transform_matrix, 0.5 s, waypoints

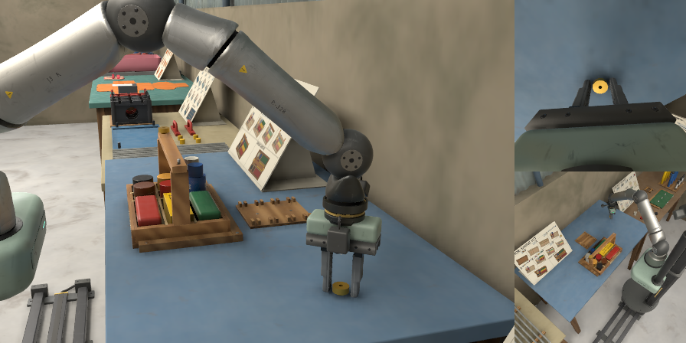R 629 -221 13, 0 0 -100, 79 -61 0, 36. Base. Camera 287 -946 441, 26 92 -28, 96 -27 0
matrix: 0.609 0.793 0.001 0.629 0.793 -0.609 0.000 -0.221 0.001 0.001 -1.000 0.013; gripper: 0.036
base: 0.000 0.000 0.000

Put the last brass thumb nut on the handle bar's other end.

matrix: 0.602 0.798 0.001 0.627 0.798 -0.602 0.000 -0.218 0.001 0.001 -1.000 0.033; gripper: 0.000
